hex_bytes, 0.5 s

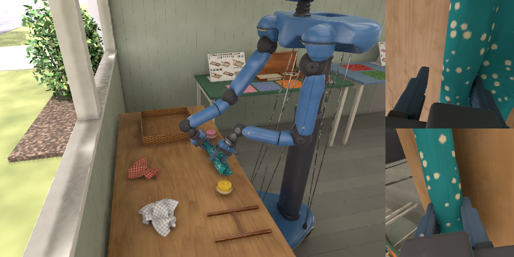R 84 882 1381, 64 76 14, -74 65 -15, 31. L 116 886 1244, -57 81 -13, 80 58 17, 56. Base. Camera 929, -1 48 88, 100 2 0

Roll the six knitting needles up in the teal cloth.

800800800800800800B1F8147FF7FBA437FC80B685800800800
